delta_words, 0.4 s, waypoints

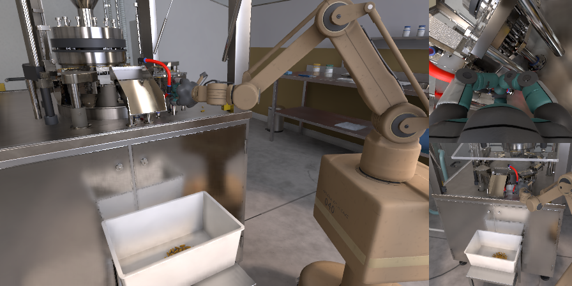R -157 179 1068, -76 9 64, 17 98 6, 4, tips 0 -14 108, 7 4 108, -12 7 111. Camera 1236, 0 34 94, 100 0 0

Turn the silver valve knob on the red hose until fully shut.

R up 1 tipnear 10 ccw 5 tipright 11 close 4t500508493i488493485m514492483
